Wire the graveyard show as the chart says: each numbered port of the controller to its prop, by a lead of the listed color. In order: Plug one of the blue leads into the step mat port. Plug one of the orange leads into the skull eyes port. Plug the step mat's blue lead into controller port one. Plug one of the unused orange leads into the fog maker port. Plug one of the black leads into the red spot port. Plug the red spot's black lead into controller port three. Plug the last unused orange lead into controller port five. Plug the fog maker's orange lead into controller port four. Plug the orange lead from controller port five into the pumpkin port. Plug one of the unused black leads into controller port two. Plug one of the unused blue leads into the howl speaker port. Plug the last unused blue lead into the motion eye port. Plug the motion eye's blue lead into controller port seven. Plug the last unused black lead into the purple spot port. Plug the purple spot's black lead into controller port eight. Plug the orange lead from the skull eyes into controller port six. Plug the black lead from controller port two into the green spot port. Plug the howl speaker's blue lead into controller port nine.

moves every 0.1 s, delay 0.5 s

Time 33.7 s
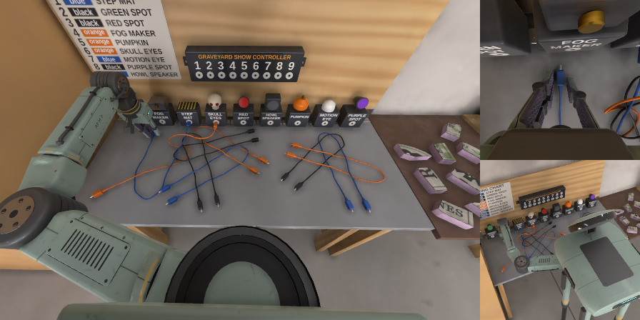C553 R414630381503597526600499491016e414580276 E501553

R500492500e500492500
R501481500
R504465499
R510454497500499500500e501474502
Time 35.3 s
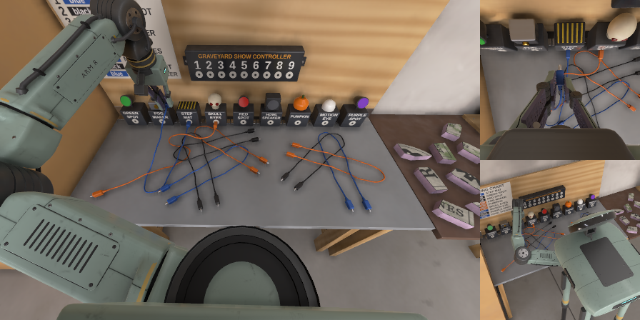C553 R447586373499597526600501498013e418553276 E501553

R501505527
R499504517
R499501507
R500500502
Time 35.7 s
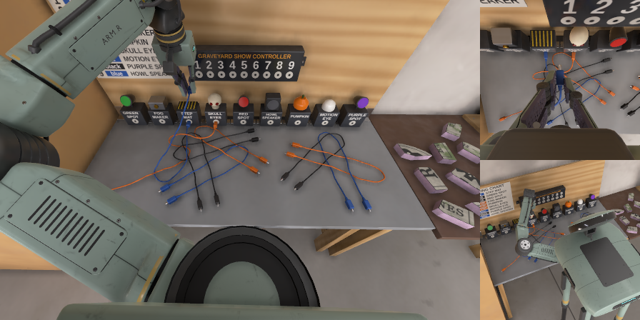C553 R465576377500597524600501498013e426546289 E501553

hold
hold
hold
hold
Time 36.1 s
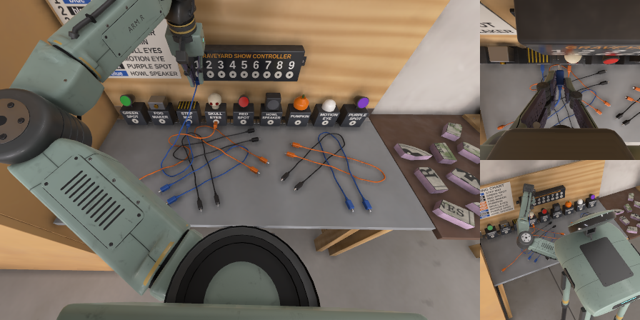C553 R466578387500597525600501498013e429547295 E501553

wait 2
R499500503500500499500e501497500
R498500506
R498499508
R500500508
R500500508
R500500508
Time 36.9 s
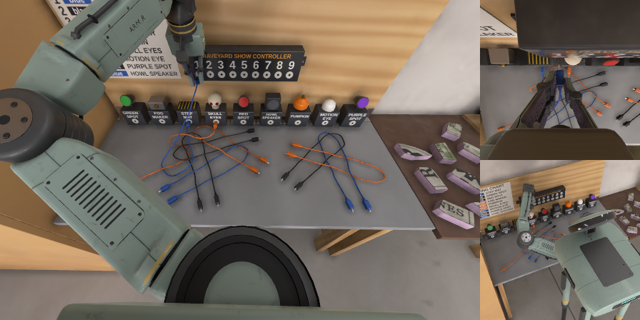C553 R466578388500597525600501498013e429547295 E501553

R500500509
R500500509
R500501509
R500501508
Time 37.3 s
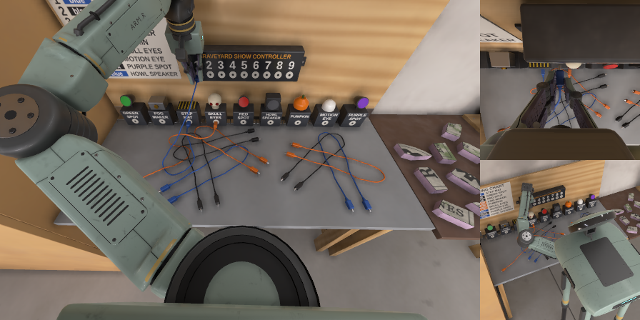C553 R465578391501597525600500498013e431547298 E501553

hold
hold
R500501502
R500501499
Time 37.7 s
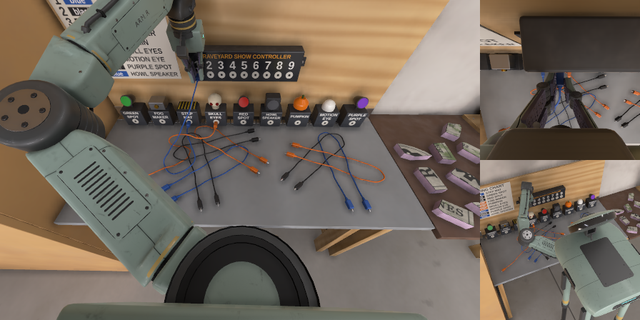C553 R466577393501597523600500498013e433547300 E501553

R500501498
hold
R500500499
hold
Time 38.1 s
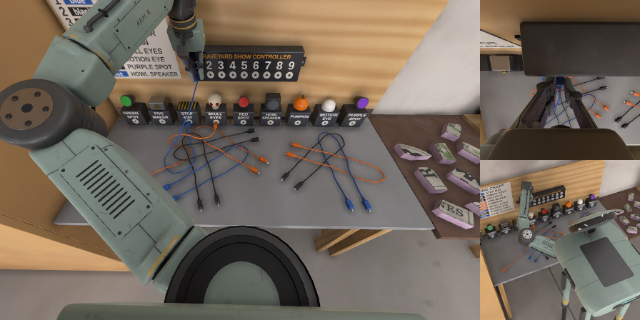C553 R466577394500597524600500498013e432547300 E501553

R500500499499500500515
hold
hold
hold
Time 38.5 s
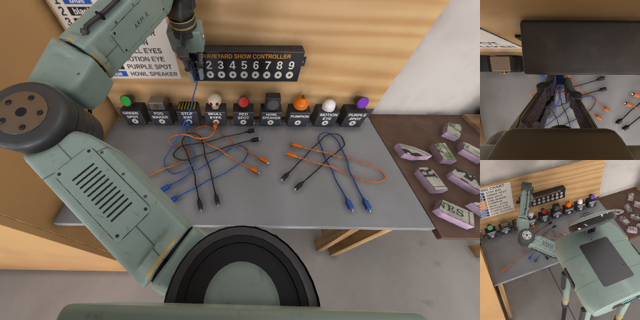C553 R465578393500597526600500498013e432547299 E501553

hold
hold
R500499499
R500494496
R500488490
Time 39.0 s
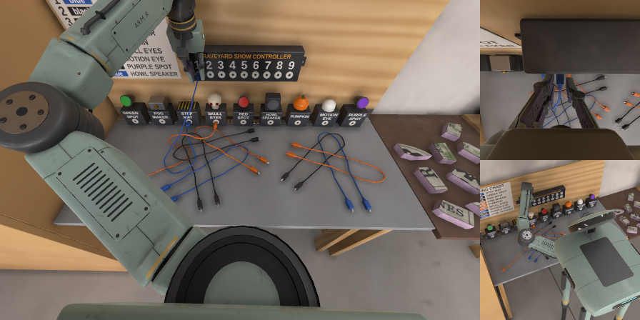C553 R465578393500597525600500498028e432547299 E501553

R499486473e490492480
R499488456e482492466
R499494445e477497458
R501502441e476503455
R505519446e478511459
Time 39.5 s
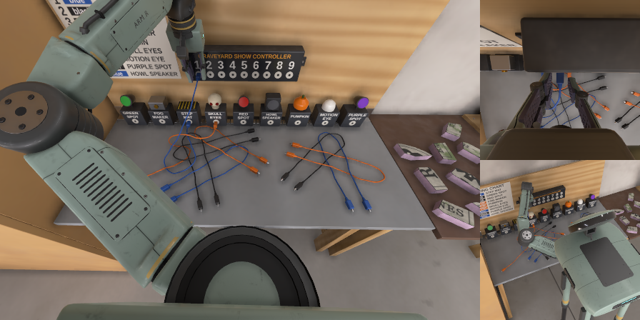C553 R465576392500597525600500498028e431546297 E501553

R509536455e482517467
R513549475e487523484
R515557492e492525499
R515558509e497524512
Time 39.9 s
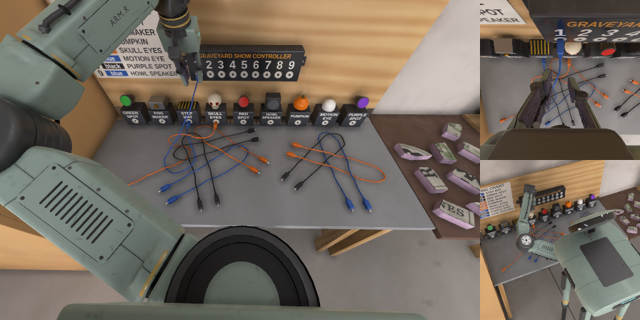C553 R465572373500597526600500499028e422545281 E501553

R514555522e502523523
R510544535e508518532
R507533544e512515536
R504523544e513512533
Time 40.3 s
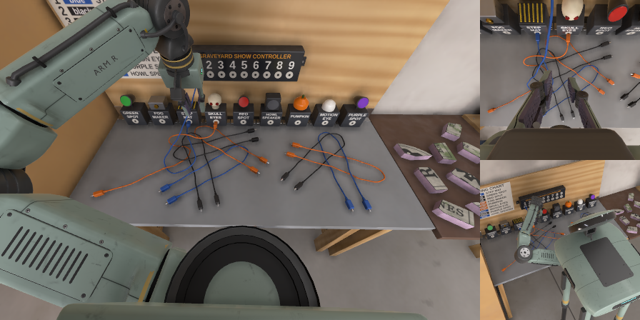C553 R470588357500597526600500499028e416554272 E501553

R501514537e512509526
R500507526e510505519
R500503516e505502509
R499501508
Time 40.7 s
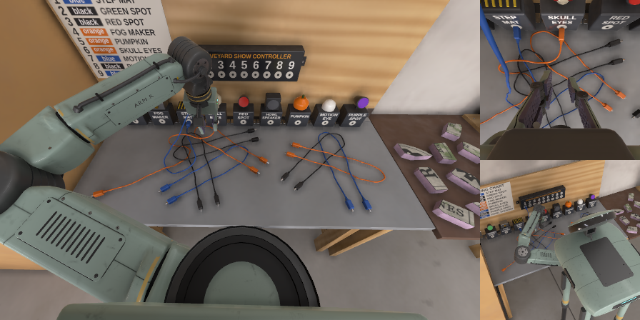C553 R475610369500597524600500498028e419562285 E501553

hold
hold
hold
hold
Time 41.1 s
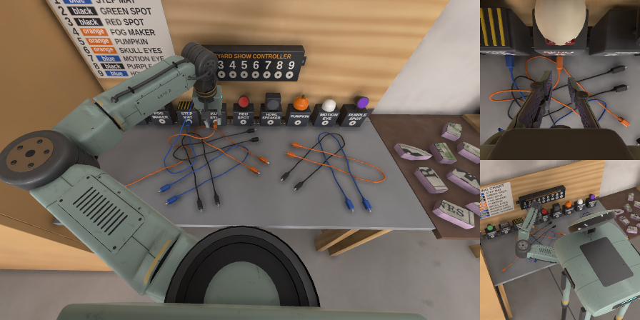C553 R476615382501597524600500498028e424564294 E501553

hold
hold
R501508503501499500500
R501516507
R501520508501500500500
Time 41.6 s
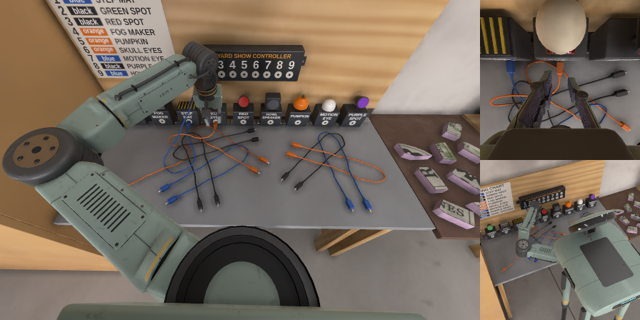C553 R475616384500597525600500498028e424564294 E501553

R500518506
R500514503
R500511503
R500508502
R500504501500500500472
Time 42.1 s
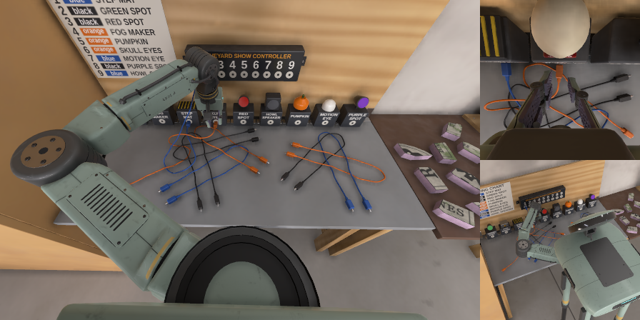C553 R476621386500597526600500499028e424567296 E501553

hold
hold
hold
hold
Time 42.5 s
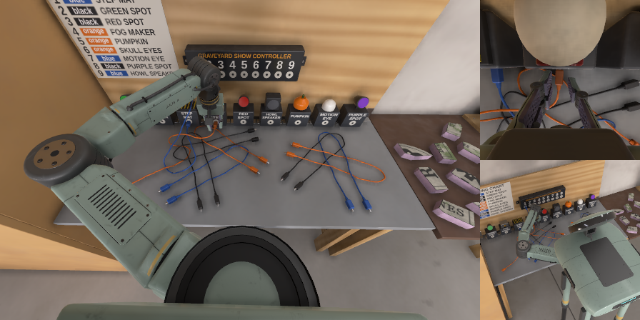C553 R476626387500597526600500499028e425570296 E501553

hold
hold
hold
hold
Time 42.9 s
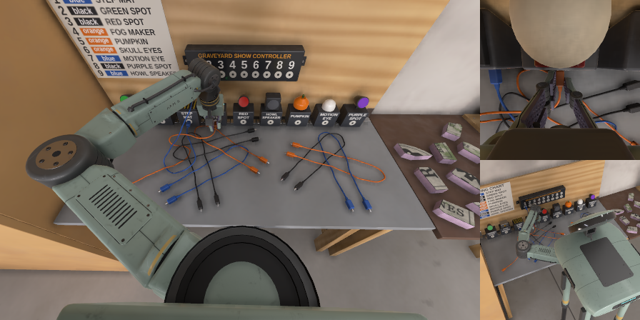C553 R476627387500597526600500499014e425571297 E501553

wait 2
R500500500501501500500
hold
R500500502e500498500
R500500504501500500500e501496501
hold
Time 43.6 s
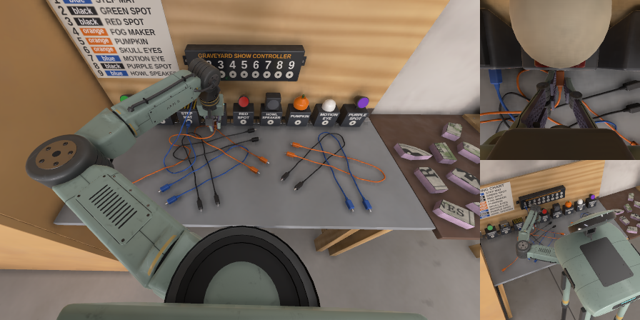C553 R476627387500597526600500499013e425571297 E501553

R500500503501500500510
R500500503501500500505
hold
hold
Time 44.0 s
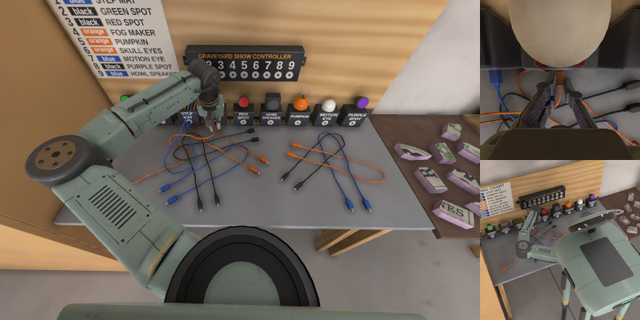C553 R476627388500596527600500498013e424570297 E501553

hold
R500500499
hold
R499500499
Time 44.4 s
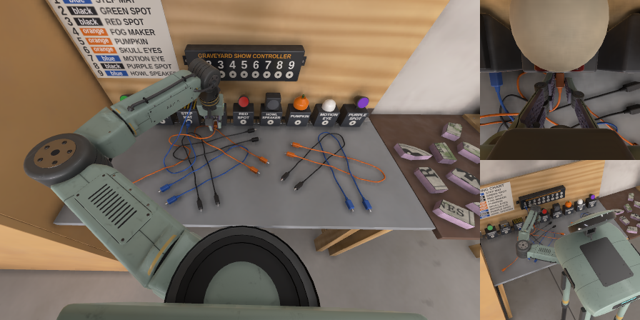C553 R476627388500596528600500498018e425570296 E501553

R500500499500500500482
hold
hold
hold
hold
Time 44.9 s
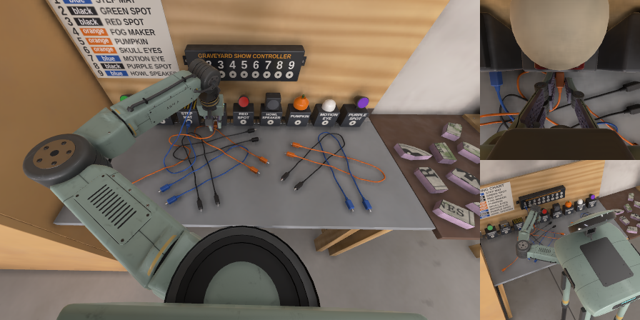C553 R475627388500596528600500498018e424570296 E501553

hold
hold
R500500501
R500500502
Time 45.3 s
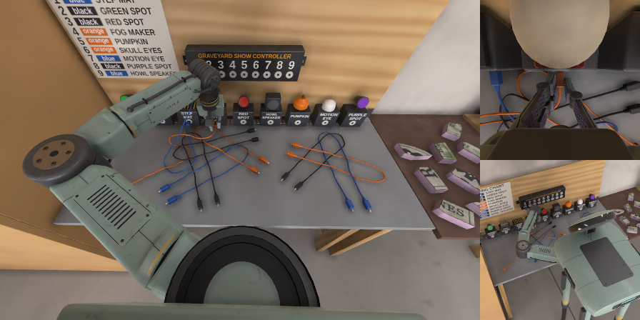C553 R476627388500596528600500498013e424570296 E501553

R500500503
R500500504
R500500505
R500500506
hold
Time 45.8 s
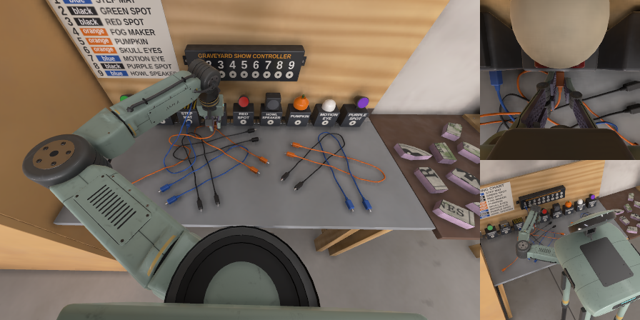C553 R476627388500596528600500498013e424570296 E501553

hold
R500501501
R500501498
hold
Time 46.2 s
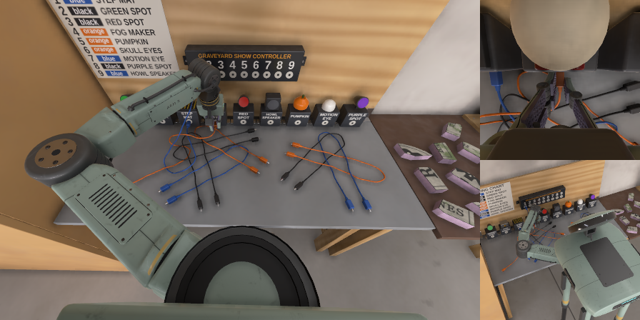C553 R476627388500596527600500498013e425570297 E501553

R500500498
hold
hold
R500500500500500500500
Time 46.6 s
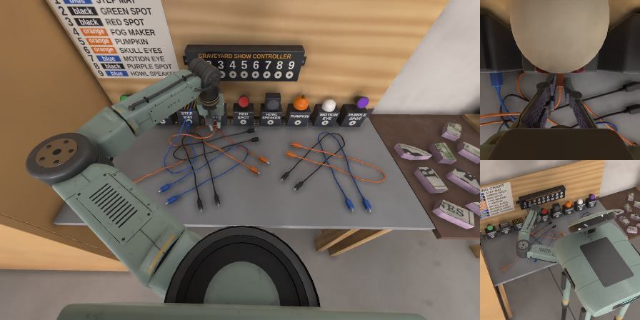C553 R476627388500596528600500498013e424570296 E501553

hold
hold
hold
R500500500500500500513
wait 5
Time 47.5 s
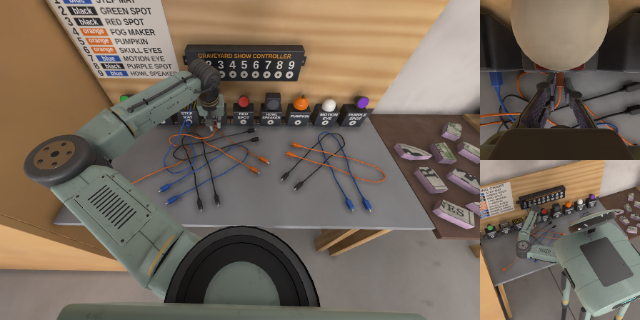C553 R476627388500596528600500498013e424570296 E501553

R500497498
R499490494499500500500
R501480488499502500500
R505469479499506500500
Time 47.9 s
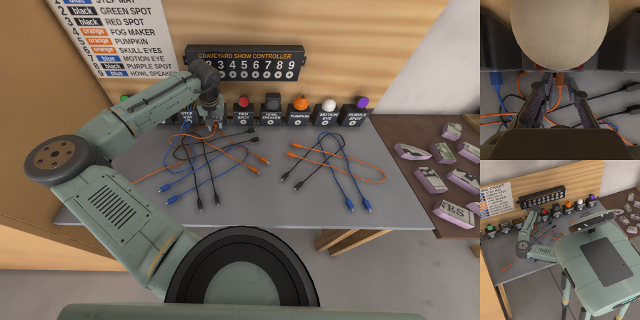C553 R476627388500596528600500498026e424570296 E501553

R510466471500514500500e491485481
R516473468500527499500e491491481
R520483468499538500500
R522492471498542500500
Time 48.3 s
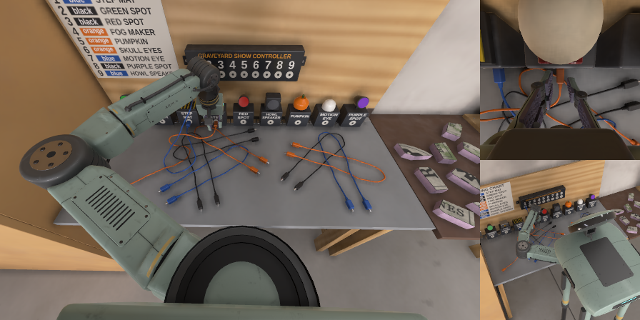C553 R476622385501596528600500497026e423568294 E501553

R522496472498544500500
R522499474499544499500e499513500
R521500475499544499500e500511502
R521501475499544500500e503513508
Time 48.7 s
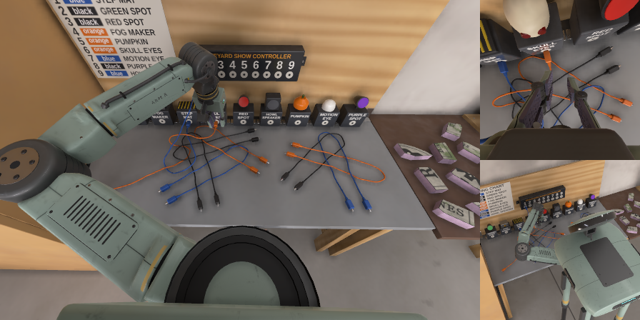C553 R482611373510596526593500462026e420565287 E501553

R521501476499543500500e505511512
R522502476499543500500e506509513
R522503475499542500500e508510516
R523504473499541500500e509510517
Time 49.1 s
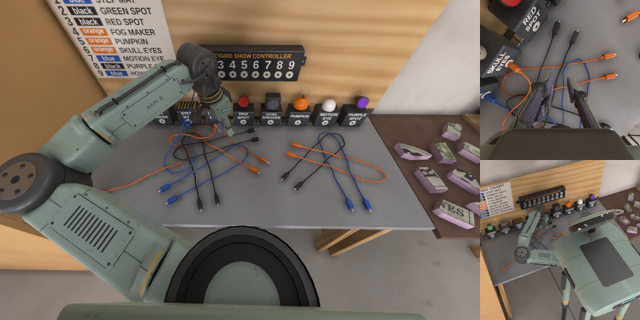C553 R491609361523596513550500413026e419570286 E501553

R522506474500537500500e508506515
R518512477500530500500
R514514483500522500500
R507514491
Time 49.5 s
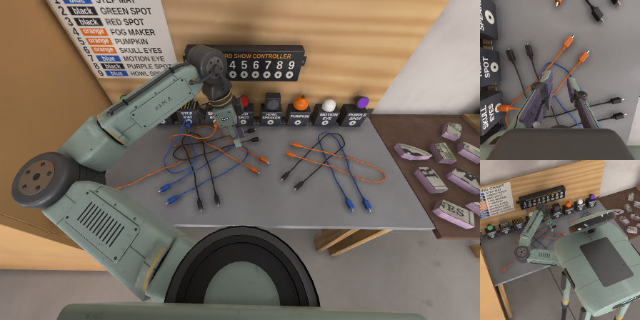C553 R500610350526596496488499401026e422575292 E501553

R503511496499503500500
R500506500
hold
hold
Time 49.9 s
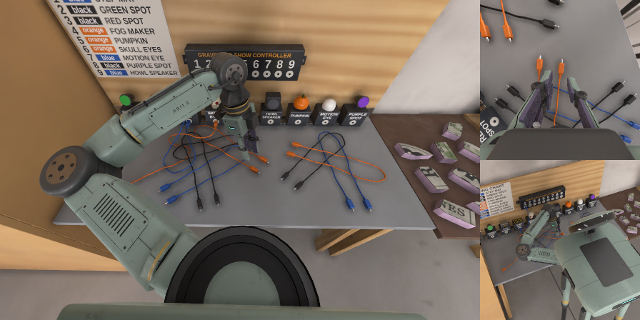C553 R508614340522597485445500417026e425579297 E501553

hold
hold
hold
hold
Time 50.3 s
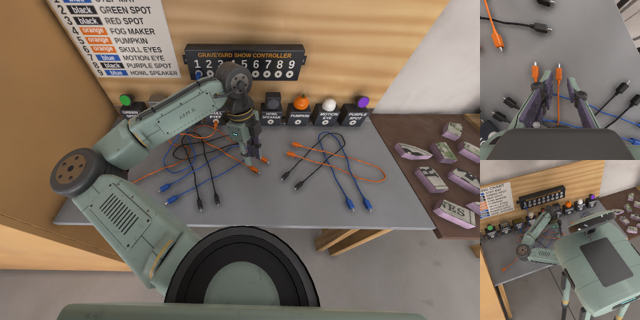C553 R509617339521596484443499418026e425581298 E501553

R502508500501501500500
R504517501501503500500
R504522501e501511500
R502521500e500509498
R500516499501500500500e498507496
R499511500
R500506501
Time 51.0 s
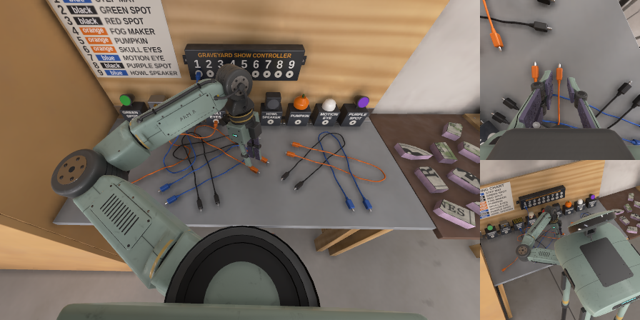C553 R510620339521597484441500419026e426583298 E501553

R500503500
hold
hold
R500500500500500500474
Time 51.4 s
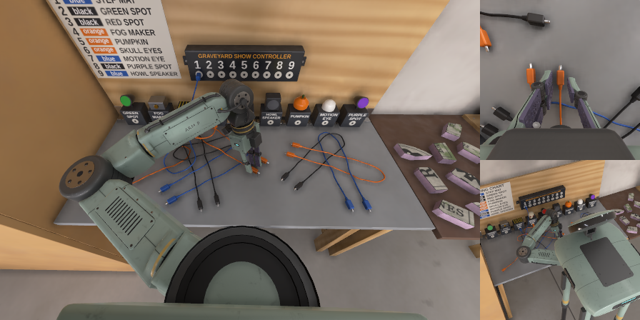C553 R510628339521597485440500420026e425587297 E501553

hold
hold
hold
hold
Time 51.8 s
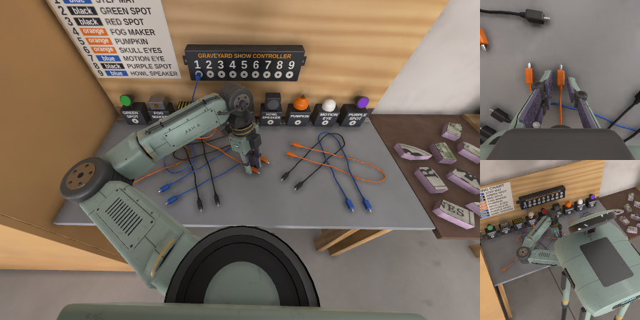C553 R510629339521597485441500420026e425587297 E501553

hold
hold
hold
R500491500
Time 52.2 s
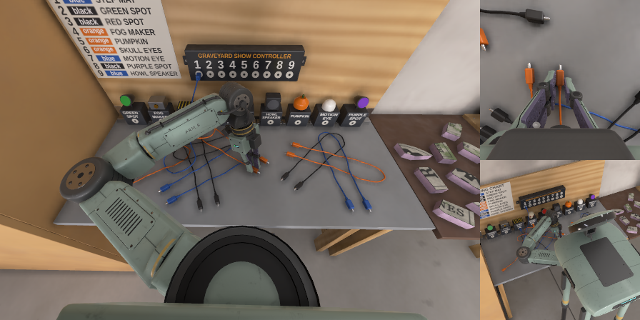C553 R510629340521597485441500420013e425587297 E501553

R500480500
R500463500e501479505
R500448500e502470506
R498439500499499500500e501454502
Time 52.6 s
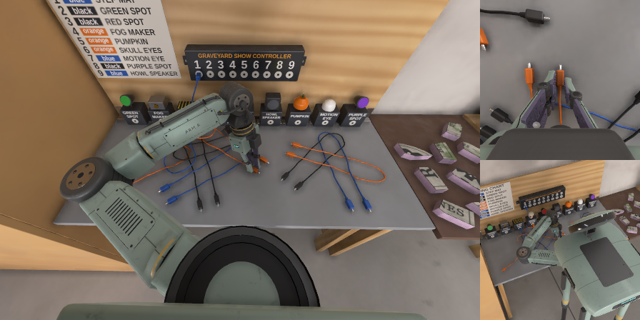C553 R510629340521597485441500420013e425587297 E501553

R494436502499496500500e500447496
R480441505500488500500e494456483
R464455507500480499500e487475472
R450477510499473499500e481490463
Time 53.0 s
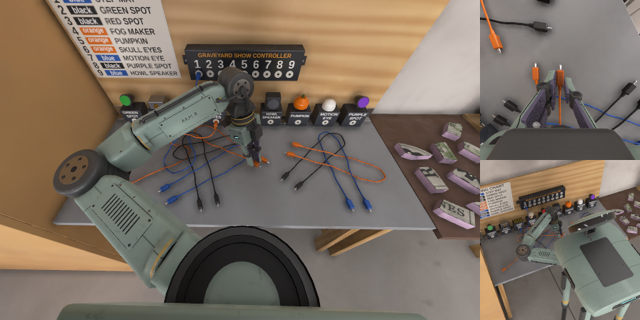C553 R510614339521597485441501420013e426579298 E501553

R443496512499469500500e480499459
R442507512500468501500e482503459
R443510512500466501500e485502460
R445510511500465501500e488502463
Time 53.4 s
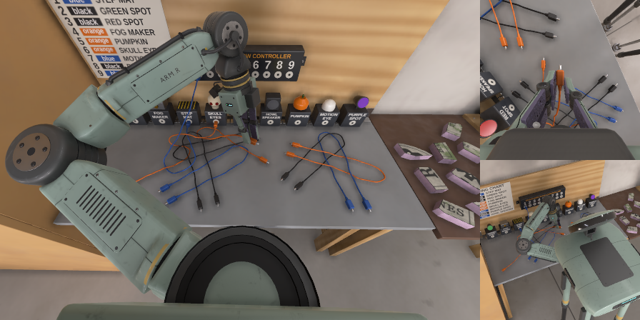C553 R502589341523597489455501411013e423561292 E501553

R446510511500465501500e491501467
R447509511500465501500e493499469
R446509511500463501500e495498472
R447509511500464501500e497498478
